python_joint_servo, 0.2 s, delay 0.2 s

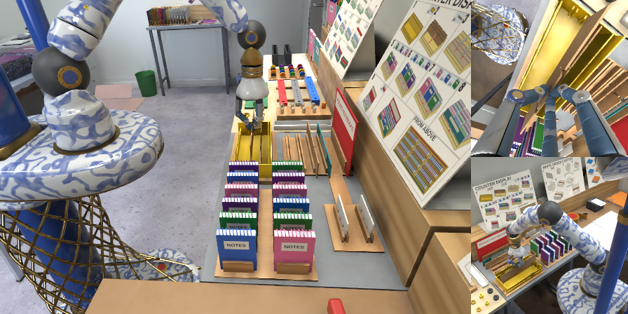R joints -47 40 -33 106 26 44 2, 477 157 101, -2 -5 -100, 100 -3 -1, 0, tips 0 -8 146, 6 5 145, -5 5 146. Torso joints 575. Base. Camera 498 -624 507, -9 83 -55, 100 6 -6
arm.servo_j([-0.825, 0.697, -0.574, 1.854, 0.459, 0.765, 0.043])
arm.gripper.move(0.000)
arm.move_thumb(0.000, -0.008, 0.146)
arm.move_index(0.006, 0.005, 0.145)
arm.move_middle(-0.005, 0.005, 0.146)
torso.move(0.575)
base.move(0.000, 0.000, 0.000)

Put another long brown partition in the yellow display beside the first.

arm.servo_j([-0.780, 0.696, -0.533, 1.872, 0.500, 0.728, -0.007])
arm.gripper.move(0.028)
arm.move_thumb(0.000, 0.017, 0.130)
arm.move_index(-0.021, -0.012, 0.122)
arm.move_middle(0.021, -0.012, 0.122)
